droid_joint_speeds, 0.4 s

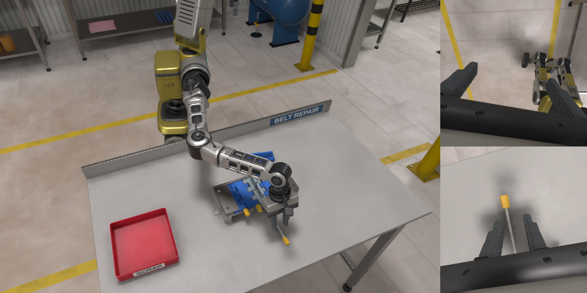R joints 115 96 -110 63 -105 82 -138, 286 -746 72, 7 -25 -96, -96 -26 0, 32. L joints 15 136 2 96 137 -102 6, 294 416 345, 0 0 -100, 0 -100 0, 110. Torso joints 376. Base. Camera 23 -1255 985, 8 70 -71, 99 -12 0

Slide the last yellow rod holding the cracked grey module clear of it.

[0.11, 0.52, 0.25, 0.86, -0.26, 0.43, 0.25, 0.74, 0.00, 0.00, 0.00, 0.01, 0.00, 0.01, 0.00, 0.00, 0.003, 0.000, 0.000, 0.000]
